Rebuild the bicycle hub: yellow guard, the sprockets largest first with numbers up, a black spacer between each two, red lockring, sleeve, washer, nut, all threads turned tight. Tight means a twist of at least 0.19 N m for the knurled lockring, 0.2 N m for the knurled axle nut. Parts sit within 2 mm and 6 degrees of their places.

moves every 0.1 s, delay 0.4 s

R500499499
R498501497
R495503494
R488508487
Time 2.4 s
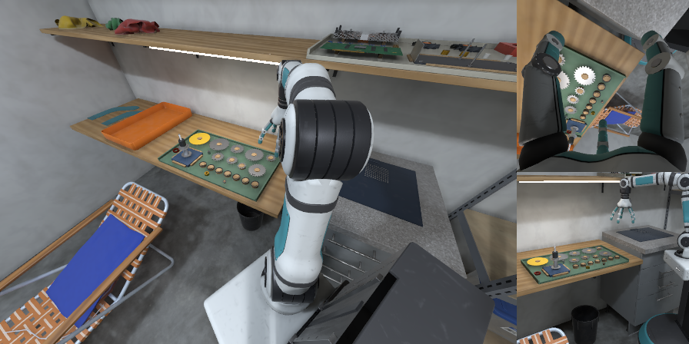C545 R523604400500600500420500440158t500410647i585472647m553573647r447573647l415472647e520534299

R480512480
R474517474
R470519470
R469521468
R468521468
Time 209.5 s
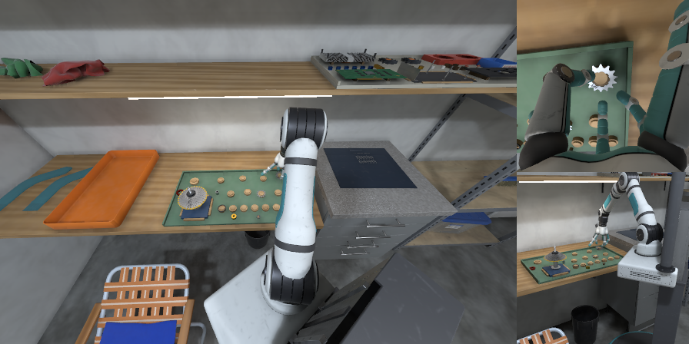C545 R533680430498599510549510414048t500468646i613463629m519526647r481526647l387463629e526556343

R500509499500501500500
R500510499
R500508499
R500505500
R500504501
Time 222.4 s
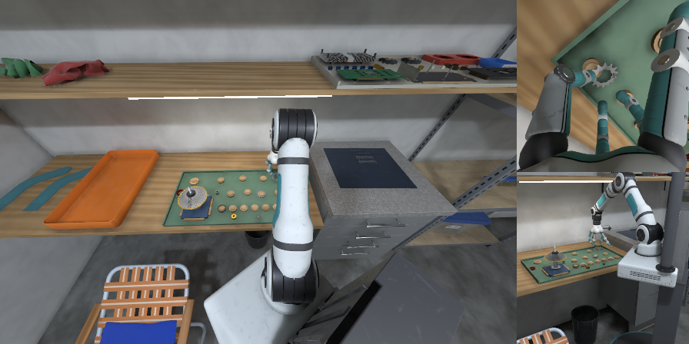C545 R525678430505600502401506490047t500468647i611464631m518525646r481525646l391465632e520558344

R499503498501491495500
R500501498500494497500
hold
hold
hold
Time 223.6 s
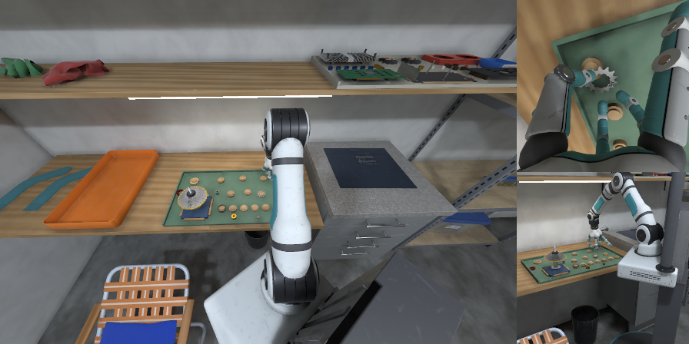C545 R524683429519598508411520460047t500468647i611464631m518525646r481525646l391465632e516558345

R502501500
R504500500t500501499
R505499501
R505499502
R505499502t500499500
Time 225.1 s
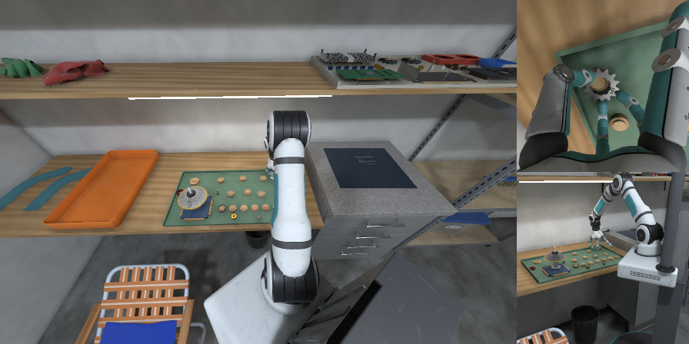C545 R528686431519598508411520460047t500468646i611464631m518525646r481525646l391465632e518560347

R501495499499500503500t500498500m502502500r499502500
R502492499498500506500t500494500m504505500r497505500
R503489500496500508500t500491500m506508500r495508500
R505489501496500509500
R505491502496500509500
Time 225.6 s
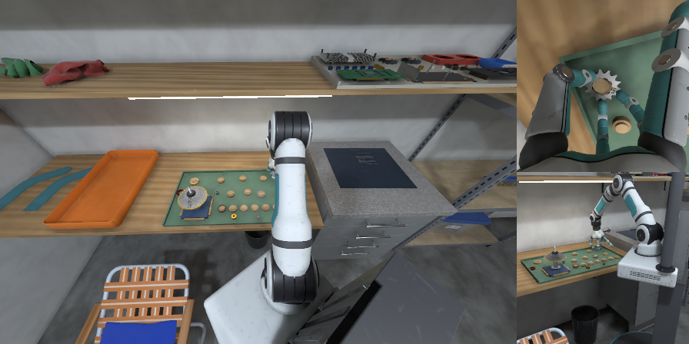C545 R530685432517598508410519460047t500468646i611464631m518525646r481525646l391465632e519560347

R504494501497500507500
R502496500498500505500
R501497499
hold
hold
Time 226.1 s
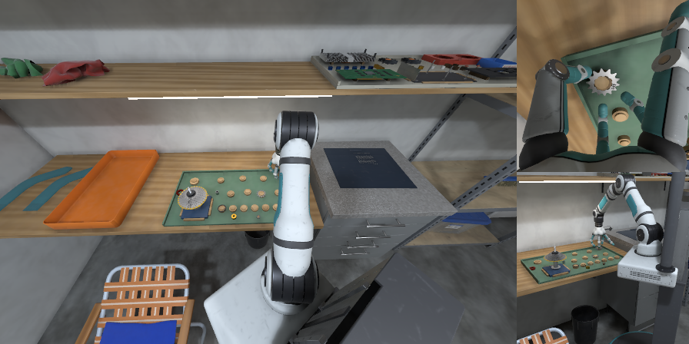C545 R531681432504600502409505459065t500459646i611464631m524533646r476533646l391465632e523561347

hold
R500499499500504500500
R500500499500508500500
R500500499500513500500
R500499499500516500500
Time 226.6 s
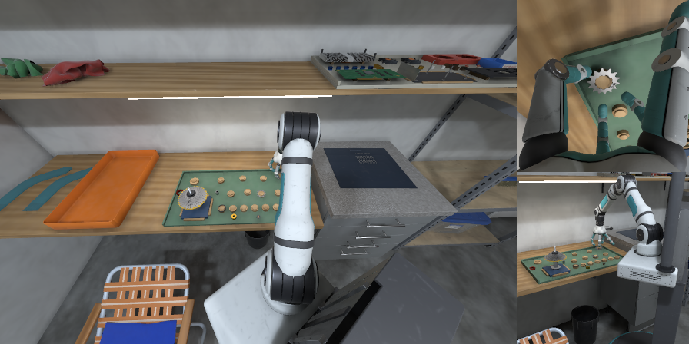C545 R532680432500600500409500459066t500459646i611464631m524534646r476533646l391465632e525561348

R500499499500518500500
R500499499500518500500
R499500499500518500500
R499500498501518500500
R499500498501518500500
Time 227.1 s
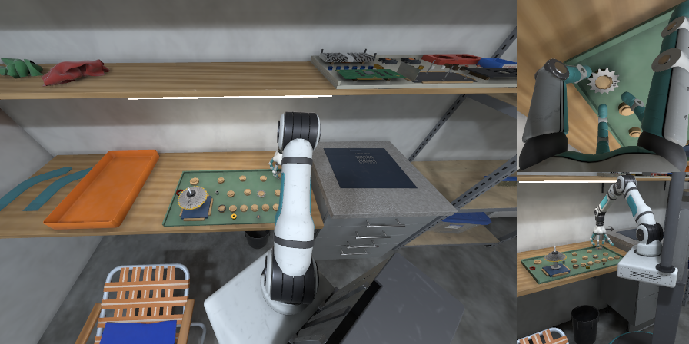C545 R532681433500600500402500483066t500459646i611464631m524534646r476533646l391465632e525562348

R500499499500518500500
R500500499500518500500
R499500498500518499500
R499500498501518499500
R499500498501518498500
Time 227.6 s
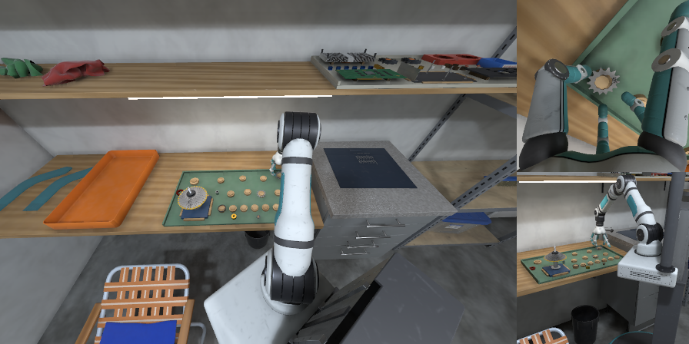C545 R531681432500600500401500517066t500459646i611464631m524534646r476533646l391465632e525562348

R499500498501518498500
R499500499502518498500
R499500499502518498500
R499500499502518497500
R499500499502518497500
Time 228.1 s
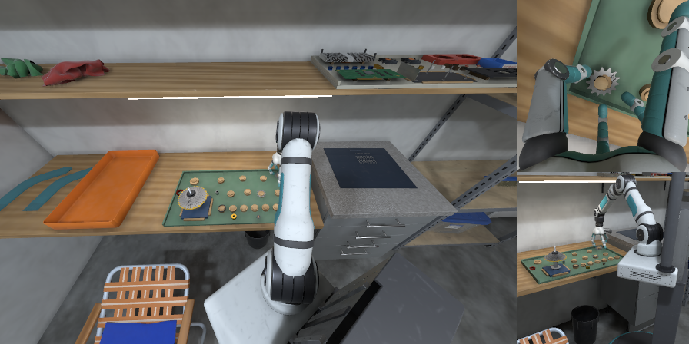C545 R531682432502600501411502546066t500459646i611464631m524534646r476533646l391465632e524561348

R499500498502518498500
R500499498502518499500
R500499499502518498500
R500500499503518498500
R499500499503517498500
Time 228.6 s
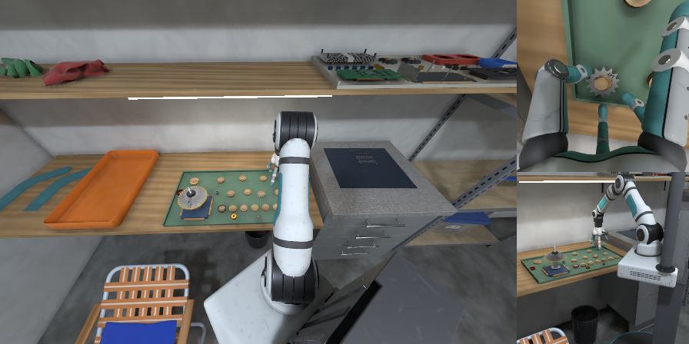C545 R531682432507600503432503573066t500459646i611464631m524534646r476533646l391465632e522561347

R500499498503517498500
R500499499503517498500
R499499499503514499500
R499500499502510500500
R500502499501506500500
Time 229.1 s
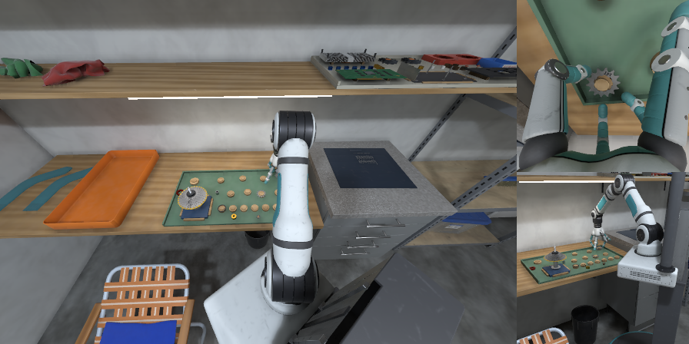C545 R531683432512599504460501591066t500459646i611464631m524534646r476533646l391465632e521560347

R501505499
R502508499
R502509499
R501507500
R501504500
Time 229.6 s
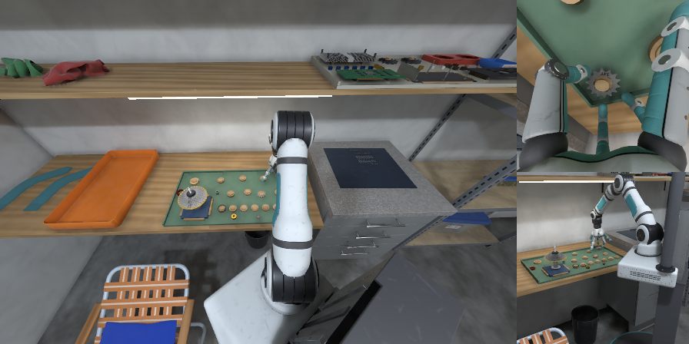C545 R531683432514599505479498598066t500459646i611464631m524534646r476533646l391465632e520560347

R501502499
hold
hold
Rt500501500i502499498m499499500r501499500
Rt500504500m497496500r503496500
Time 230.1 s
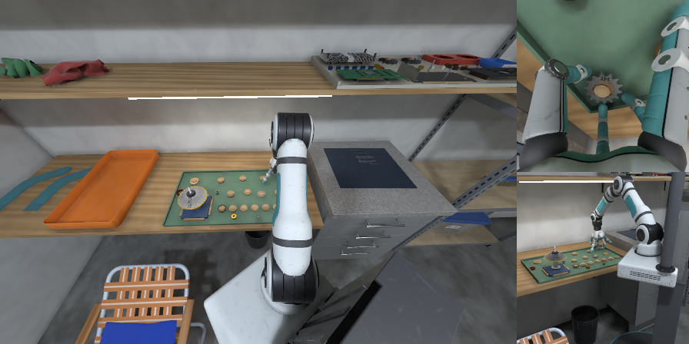C545 R531687432514599505478498598066t500459646i611464631m524534646r476533646l391465632e521562349

Rt500508500m495493500r505493500
Rt500509500m494492500r503496500
Rt500504500m497496500r503496500
Rt500501500m499499500r501499500l497499497
Rt500502499i499500500m499498499r502497499l499499499
R500498499i498501502r501498499l500499500
R500496499i498501502l501500501
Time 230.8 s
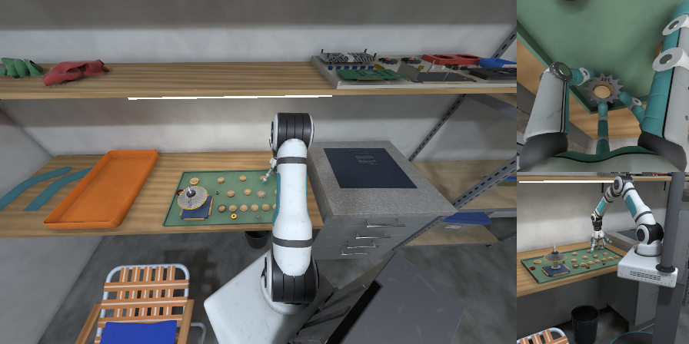C545 R531688432514599505478498598055t500465647i611464631m521529647r479529647l391465632e521562349

R500493499500500501500i499500501
R500492499499500503500
R501491499498500504500
R502490500498500506500
R502490500498500507500
R501490499498500506500
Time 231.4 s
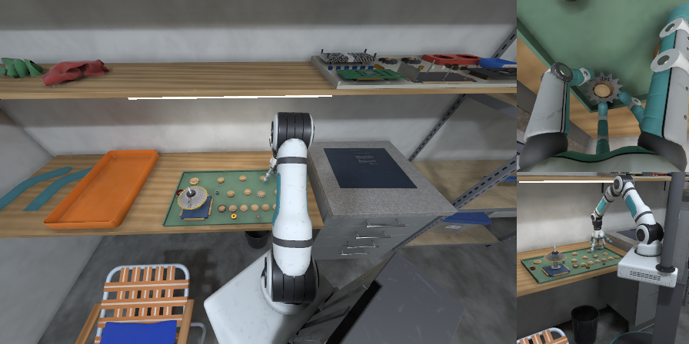C545 R531686432514599505478498598055t500465647i609465633m521529647r480528647l391464633e521562348

R500491500498500505500
R500492499499500504500l501501501
R501495499
hold
R500499499
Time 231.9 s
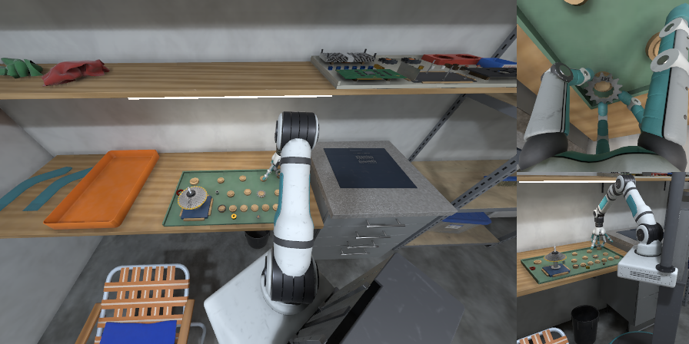C545 R531682432503600501478500598055t500465647i608465633m521529647r480528647l392464633e523561348

hold
hold
R499496499500499500500
R498493498500498500500
R494489496500497500500
R489486493500496500500
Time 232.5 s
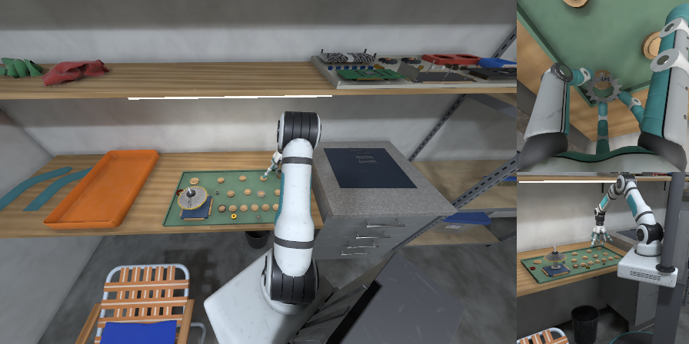C545 R531680432500600500479500598055t500465647i608465633m521529647r480528647l393465634e525561347

R481484489500495500500
R474484486500495500500
R466485482500495500500
R461486479500495500500
R456485477500495500500
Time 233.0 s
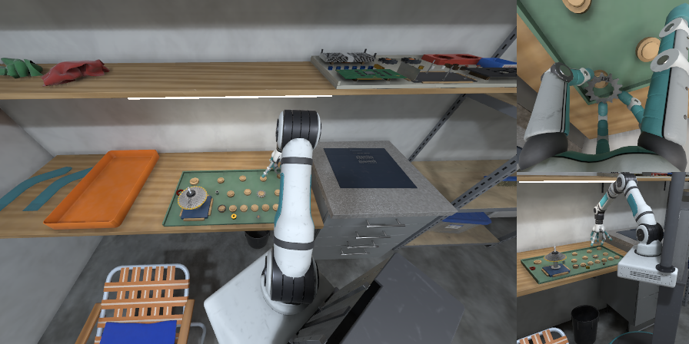C545 R528675430500600500473500596055t500465647i608465633m521529647r480528647l393465634e522557344

R453485476499496500500
R452485476499496501500
R453485476500495501500
R453484475500495501500
R452484475499495500500
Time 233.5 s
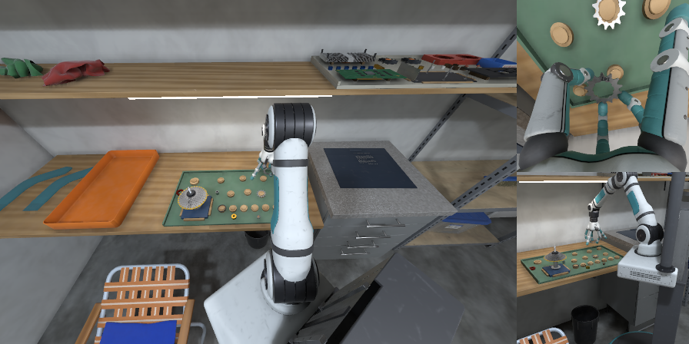C545 R508668420501600501465500594055t500465647i608465633m521529647r480528647l393465634e514549334

R452485475499496500500
R452485476500496501500
R453484476500495501500
R453484475499495501500
R453485476499495501500
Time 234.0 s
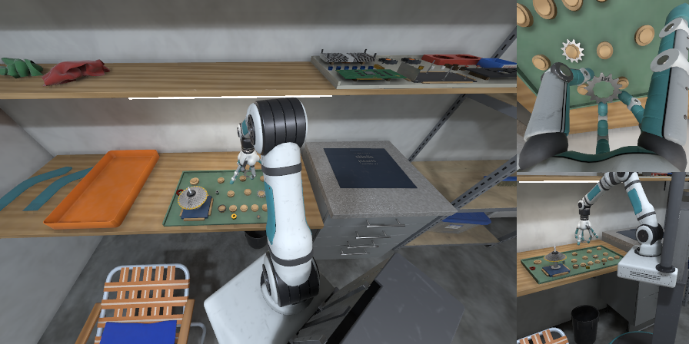C545 R484661409500600500457500590055t500465647i608465633m521529647r480528647l393465634e507544325

R453485476500495500500
R454485477500495500500
R457485478500496501500
R461488479500496501500
R464489481500495501500t500503499m499497499r501500500
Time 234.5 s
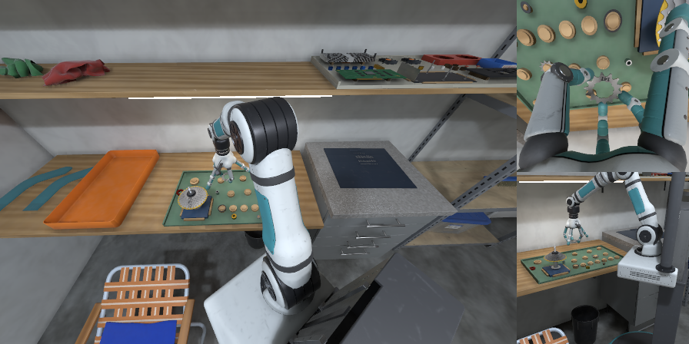C545 R456652395500600500449500586055t500465647i608465633m521529647r480528647l393465634e500541316

R468492483499495501500
R472493486499495501500
R477496488500495500500
R481499490500495500500
R485506491500496501500
